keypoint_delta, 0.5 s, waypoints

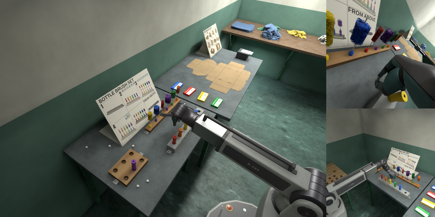R 119 811 784, 0 100 1, 14 -1 99, 0, tips 15 38 121, 16 61 122, 7 33 80, -8 29 71, -17 31 62. Base. Camera 874, 4 66 75, 100 -6 0

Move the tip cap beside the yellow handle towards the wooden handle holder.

R446467412507499499494500499t501508498i501494499m500499494r500500494l501500497 B500500500
